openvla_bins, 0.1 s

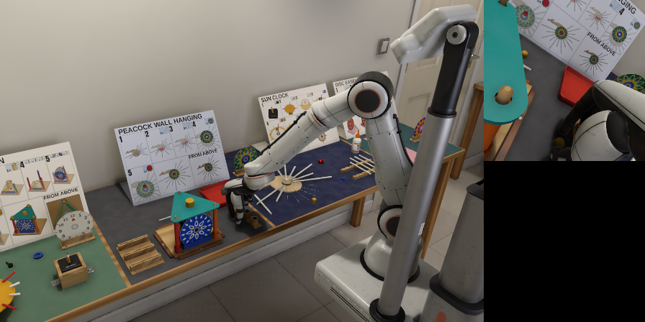R -24 201 1504, -3 87 49, -40 -46 80, 11, tips 22 44 177, 22 90 179, 9 62 105, -14 57 94, -30 56 85. Base. Camera 923, 2 -88 -48

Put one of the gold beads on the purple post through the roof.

128 128 128 128 128 128 7 128 129 128 128 126 128 128 128 128 128 128 128 128 128 128 128 128 128
